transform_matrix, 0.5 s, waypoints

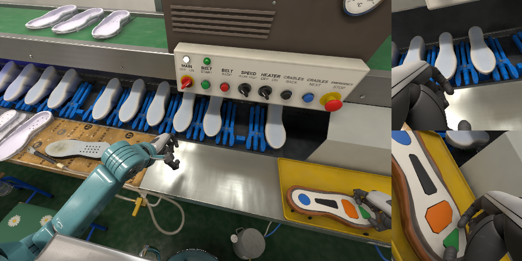R 397 -475 22, 6 -14 -99, 95 32 1, 22, tips 17 21 107, 17 71 108, 6 45 64. L 426 134 110, 15 -48 -87, -95 -31 0, 31, tips 16 -15 107, 16 -78 108, 7 -43 74. Base. Head 12 50. Camera 150 16 588, 63 13 -77, 21 -98 0
right matrix: -0.316 0.947 0.056 0.397 0.937 0.320 -0.139 -0.475 -0.150 0.009 -0.989 0.022; gripper: 0.022; thumb: 0.017 0.021 0.107; index: 0.017 0.071 0.108; middle: 0.006 0.045 0.064
left matrix: 0.268 -0.951 0.152 0.426 -0.824 -0.308 -0.476 0.134 0.499 0.002 -0.866 0.110; gripper: 0.031; thumb: 0.016 -0.015 0.107; index: 0.016 -0.078 0.108; middle: 0.007 -0.043 0.074
base: 0.000 0.000 0.000
head: 0.211 0.872

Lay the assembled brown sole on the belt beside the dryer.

right matrix: -0.316 0.947 0.056 0.397 0.937 0.320 -0.139 -0.475 -0.150 0.009 -0.989 0.023; gripper: 0.030; thumb: 0.016 0.016 0.107; index: 0.016 0.078 0.107; middle: 0.006 0.044 0.072
left matrix: 0.268 -0.951 0.152 0.426 -0.824 -0.308 -0.476 0.134 0.499 0.003 -0.866 0.110; middle: 0.007 -0.044 0.073
